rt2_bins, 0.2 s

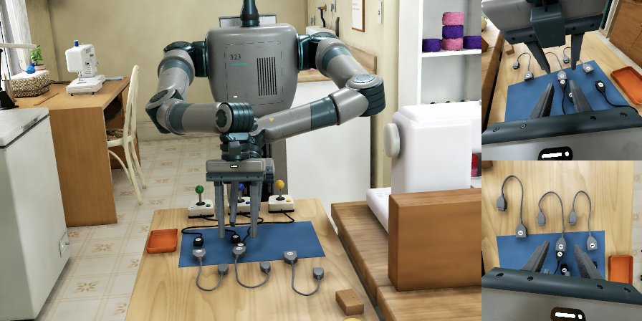R 842 -98 58, 22 -4 -98, -20 -98 0, 62. L 774 -81 59, 77 -15 -62, -20 -98 0, 40. Camera 2078 -112 587, -96 2 -28, 4 100 -6

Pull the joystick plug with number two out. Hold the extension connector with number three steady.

0 128 128 128 128 128 128 131 130 127 125 128 128 128 175
